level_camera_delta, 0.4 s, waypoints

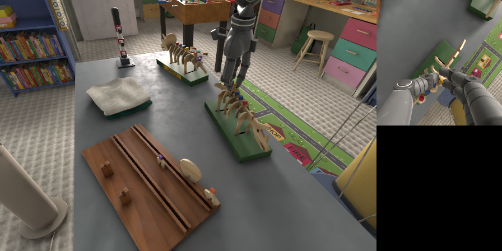R 148 339 586, 3 99 10, 57 -10 82, 1, tips 0 -11 176, 15 7 177, -15 17 178. Camera 500, 1 67 74, 100 -2 0

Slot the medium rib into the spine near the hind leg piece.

R500507500500500500499t500502499i500500500m500496499
